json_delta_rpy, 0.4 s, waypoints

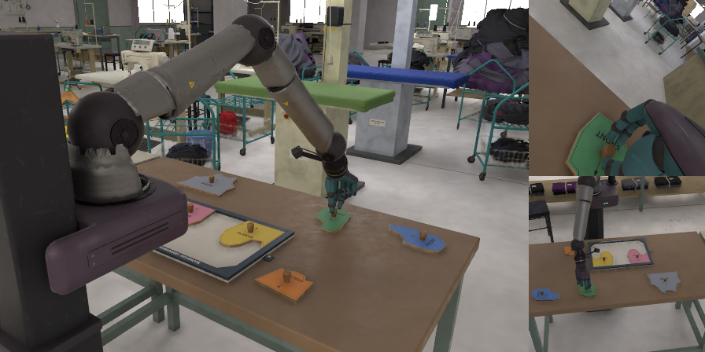R 725 -87 40, 0 0 -100, 99 14 0, 21, tips 15 28 125, 24 64 126, 6 65 125, -10 40 66, -21 39 60. Base. Camera -372 -614 554, 77 54 -33, 58 -81 1

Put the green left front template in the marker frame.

{"arm": {"position": {"x": 0.2, "y": 0.2, "z": -10.8}, "rotation": {"roll": 0.0, "pitch": -0.1, "yaw": 0.0}, "grip": 0.00, "thumb": {"thumb_x": 0.0, "thumb_y": 4.2, "thumb_z": 0.2}, "index": {"index_x": 0.1, "index_y": -9.8, "index_z": 0.1}, "middle": {"middle_x": 0.1, "middle_y": -9.7, "middle_z": 0.1}, "little": {"little_x": 0.3, "little_y": 0.0, "little_z": 0.2}}, "base": {"forward": -0.1, "left": 0.0, "turn_left": 0.0}}
